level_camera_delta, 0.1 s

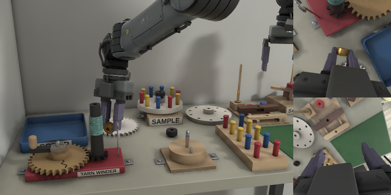R 409 204 927, 0 100 0, 98 0 -18, 94. L -96 330 782, -9 97 -22, -89 1 45, 28. Base. Camera 388, 0 31 95, 100 0 0

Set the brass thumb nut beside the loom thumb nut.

R500500500 L533499510519519488472 B500500500
